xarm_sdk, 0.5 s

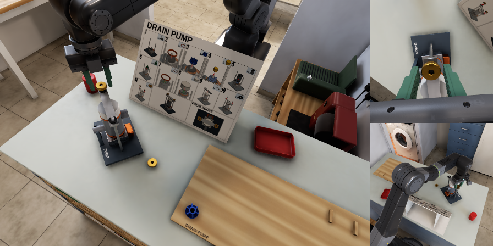R 663 -240 205, 0 0 -100, -80 60 0, 37. Base. Camera 962 153 646, -55 -22 -80, -48 88 9
arm.set_servo_cartesian([663.3, -240.5, 204.9, 179.8, 0.2, -127.0])
arm.set_gripper_position(289)
base.move(0.0, 0.0, 0.0)

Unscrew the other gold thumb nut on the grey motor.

arm.set_servo_cartesian([663.3, -240.6, 205.0, 179.7, 0.1, -195.1])
